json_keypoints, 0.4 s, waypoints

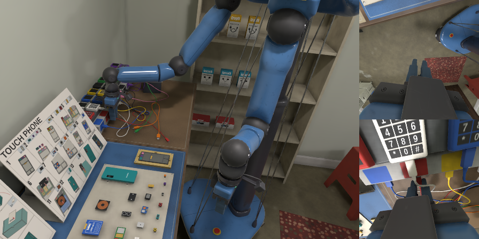R 600 -204 43, 0 0 -100, -39 -92 0, 15. L 324 468 112, 0 0 -100, -72 -70 0, 13. Base. Camera 656 936 792, -28 -78 -55, -96 28 8
{"right": {"points": [599.2, -204.3, 163.4, 606.4, -188.0, 43.5, 593.0, -220.1, 43.4]}, "left": {"points": [324.3, 468.1, 232.4, 312.3, 456.4, 112.4, 336.1, 479.5, 112.4]}, "base": [0.0, 0.0, 0.000]}

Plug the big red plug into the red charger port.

{"right": {"points": [611.1, -209.7, 162.9, 615.5, -200.2, 43.0, 607.8, -218.6, 42.9]}, "base": [0.1, 0.0, 0.000]}
